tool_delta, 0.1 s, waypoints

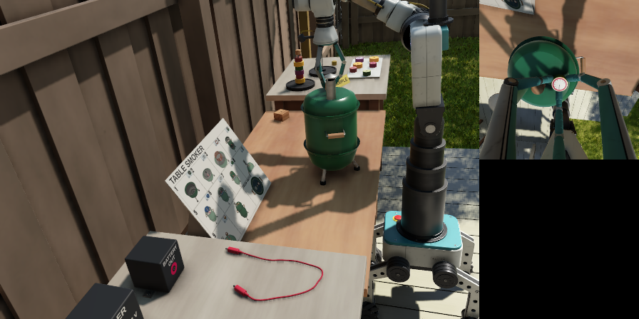R 248 511 1452, 0 100 0, 65 0 76, 28, tips 0 -20 198, 18 11 199, -18 10 199. Base. Camera 1578, -7 47 88, 99 14 0

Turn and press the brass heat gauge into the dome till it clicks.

R500500496500500500485t500527490i465479483m534480484 B500500500
